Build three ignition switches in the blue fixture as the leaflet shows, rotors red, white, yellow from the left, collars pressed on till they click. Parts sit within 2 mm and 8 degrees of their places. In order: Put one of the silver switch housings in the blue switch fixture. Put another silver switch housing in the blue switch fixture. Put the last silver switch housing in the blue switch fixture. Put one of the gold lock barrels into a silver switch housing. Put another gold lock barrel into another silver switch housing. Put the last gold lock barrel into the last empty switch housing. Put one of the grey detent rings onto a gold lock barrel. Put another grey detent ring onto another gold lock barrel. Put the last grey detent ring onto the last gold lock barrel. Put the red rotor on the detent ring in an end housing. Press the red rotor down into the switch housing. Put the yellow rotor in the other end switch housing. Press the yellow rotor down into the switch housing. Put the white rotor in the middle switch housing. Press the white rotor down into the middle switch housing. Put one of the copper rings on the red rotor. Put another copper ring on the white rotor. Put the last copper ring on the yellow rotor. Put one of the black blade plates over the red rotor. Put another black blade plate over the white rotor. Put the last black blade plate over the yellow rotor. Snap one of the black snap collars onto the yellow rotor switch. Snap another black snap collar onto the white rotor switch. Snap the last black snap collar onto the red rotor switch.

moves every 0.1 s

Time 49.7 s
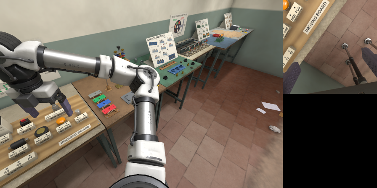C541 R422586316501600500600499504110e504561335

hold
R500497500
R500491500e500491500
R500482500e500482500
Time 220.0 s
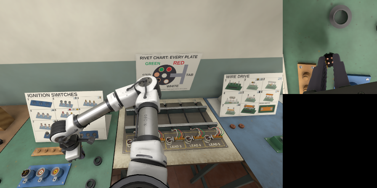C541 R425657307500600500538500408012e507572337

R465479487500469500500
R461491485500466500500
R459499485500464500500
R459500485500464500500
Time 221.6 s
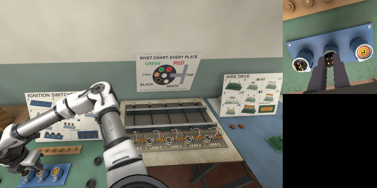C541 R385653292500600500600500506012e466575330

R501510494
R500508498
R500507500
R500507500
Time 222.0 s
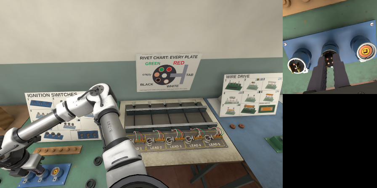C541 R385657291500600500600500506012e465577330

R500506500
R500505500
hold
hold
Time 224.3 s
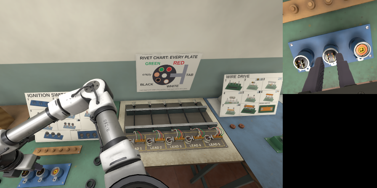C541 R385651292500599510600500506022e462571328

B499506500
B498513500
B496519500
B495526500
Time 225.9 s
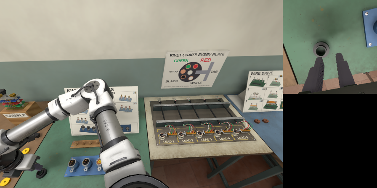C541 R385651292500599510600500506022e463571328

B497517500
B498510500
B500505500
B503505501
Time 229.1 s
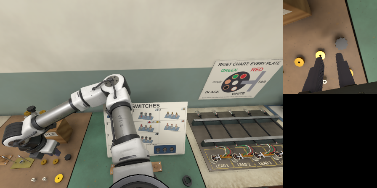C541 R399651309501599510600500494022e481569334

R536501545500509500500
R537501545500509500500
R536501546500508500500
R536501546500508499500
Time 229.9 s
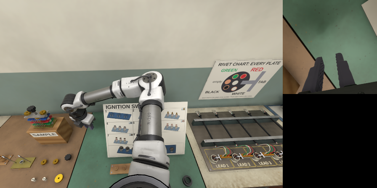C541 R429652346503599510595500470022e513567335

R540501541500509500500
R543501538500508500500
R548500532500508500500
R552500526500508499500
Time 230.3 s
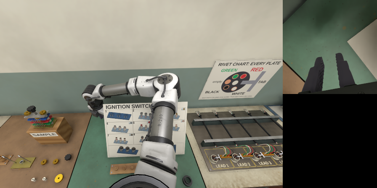C541 R446652361504600509591500459022e527567332

R554500520501508499500
R556500515501508500500
R557500512500508500500
R558500512500508500500
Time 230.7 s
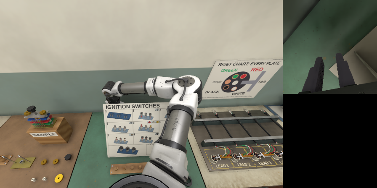C541 R468652368505599509586500448022e543565325

R557500512500507500500
R557500511500507500500
R557500511500508499500
R558500511500508499500
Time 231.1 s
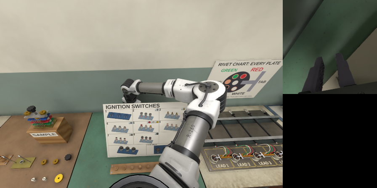C541 R491652373506599508580500440022e556564316

R558500511500508500500
R557500511500507500500
R557500511500507500500
R557500511500507500500
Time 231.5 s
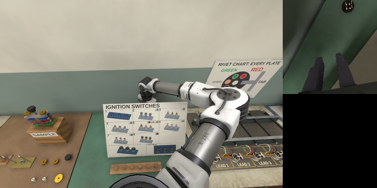C541 R512652377507599508574500433022e566564307

R555500511500508500500
R550501510500507500500
R537506507500505499500
R523510504500503499500
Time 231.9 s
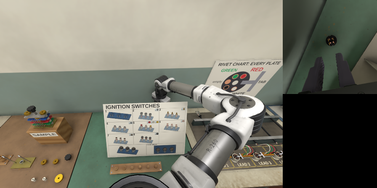C541 R534653381507599507566500425022e571566301

R509508502
R503503501
hold
hold
Re498494501
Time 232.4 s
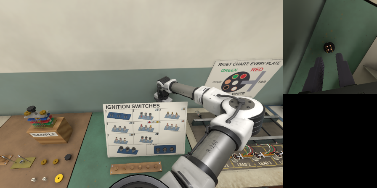C541 R537655382508599507566500425022e571567301

R499500500e492480504
Re486469507
Re482465508
Re480466508
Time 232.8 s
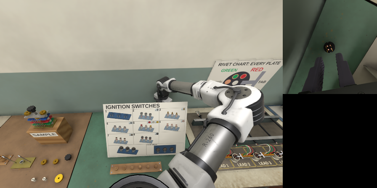C541 R537655382508599507566500425022e566557304

R499500501e478469509
Re480475508
hold
hold
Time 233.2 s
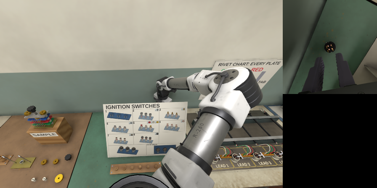C541 R537655382508599507566500424022e559547307

hold
R502510501e505511501
R503521502500501501500e509522502
R504529502e511531503
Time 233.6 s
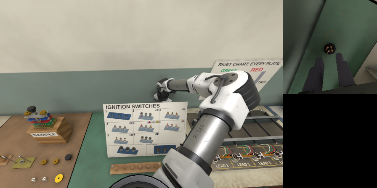C541 R537659382508599507565500424022e561552307

R504529503500501500500e510532503
R502524502e506524503
R501518501
R500513500
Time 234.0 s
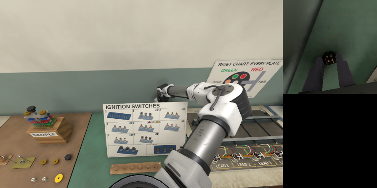C541 R538669383508600506565500424022e563561308

R500509500
R500505500
R500505500
hold
R500505500500500500486
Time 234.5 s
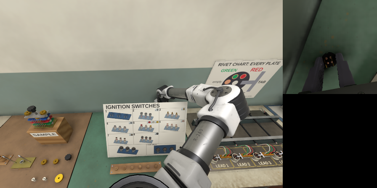C541 R538671383508599507565500424022e563563309

hold
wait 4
R501505500500500500495
hold
hold
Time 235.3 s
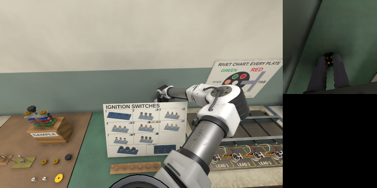C541 R538670383507599507565500424013e563563309

R500497499
R500488499
R500473499e507492490
R500460498e509488486
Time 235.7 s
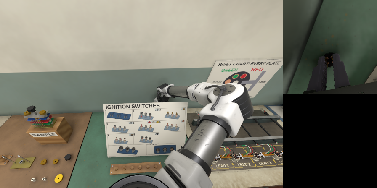C541 R538667382508599507565500424012e564560307

R499450495500498500500e508479483
R497444493499496500500e509479481
R495442489499494500500e513487478
R494443486499493500500e517497476
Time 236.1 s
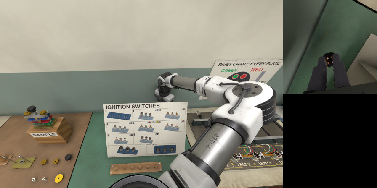C541 R537644380507599507568500427012e569553299

R493443484500492500500e515498477
R493444483500492500500e513499479
R492444483499492500500e509494482
R492444483499491500500e507497486
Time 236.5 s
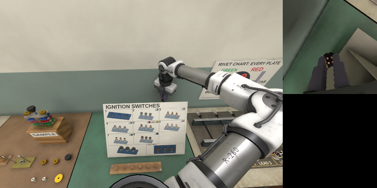C541 R534621374507599509576500435012e574552290

R492444483499491500500e505494487
R492446483499492501500e505500491
R494454486499493500500e502497494
R495467490499494500500
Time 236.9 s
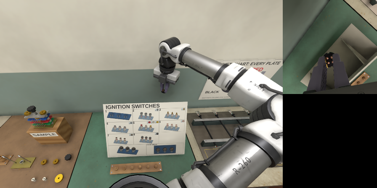C541 R531601368505599509582501443013e576550286

R497482495
R499493498
hold
hold
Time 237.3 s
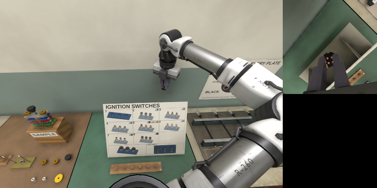C541 R531594366506599508584500446012e575548285

hold
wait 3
R501501500
hold
hold
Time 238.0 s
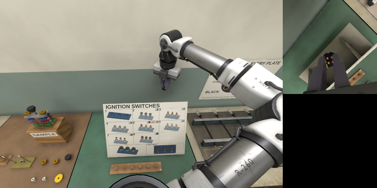C541 R531595366505599508584500446012e575549285

hold
B497500500
B488500500
R500499499 B474501500
R500498498501500500500 B460502500
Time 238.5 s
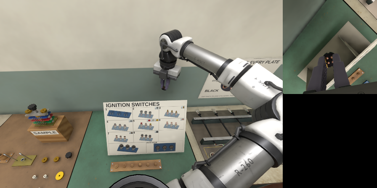C542 R531595366505600508584500446012e575548284

R500497497 B448503500
B439504500
B434504500
B433504500
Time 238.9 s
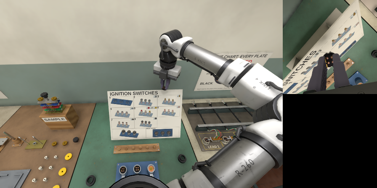C541 R531595366505599509584500446012e576548281

B435504500
B439504500
B447503500
B457502500
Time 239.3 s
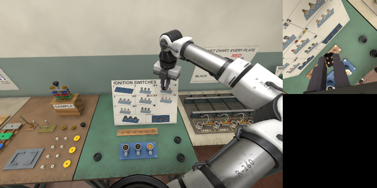C541 R531594366505599509584500446012e576549285

B470502500
B484501500
hold
hold
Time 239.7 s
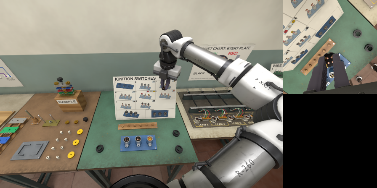C541 R531594366505599509584500446012e576549285

hold
hold
hold
hold
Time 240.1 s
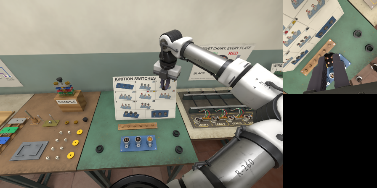C541 R531594366505599509584500446012e576549285

hold
R496512493500496500500
R493526485500492500500e510509492
R490538478500489500500
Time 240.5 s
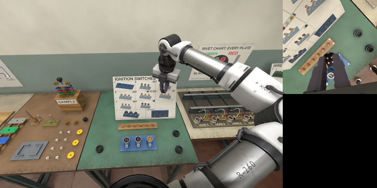C541 R529600363505599509587500451012e577551283

R488543474500487500500
R487547472500485500500
R487546473500485500500
R486546473499486500500
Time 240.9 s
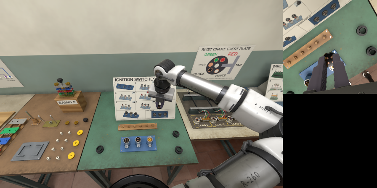C541 R525616354503599510594500467012e583560278

R486546472499486500500
R486547472500486500500
R487547472500485500500
R487546473500485500500
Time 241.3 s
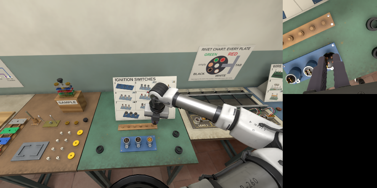C541 R519638341501599510599500489012e585570275

R488544474500486500500
R490537479500490500500
R493528486500493500500
R497515493
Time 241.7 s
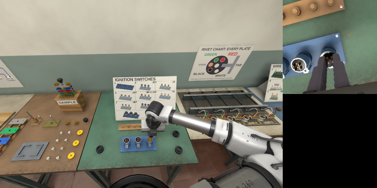C541 R514653332499599511600500504012e587577274

hold
hold
hold
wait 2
R500500501
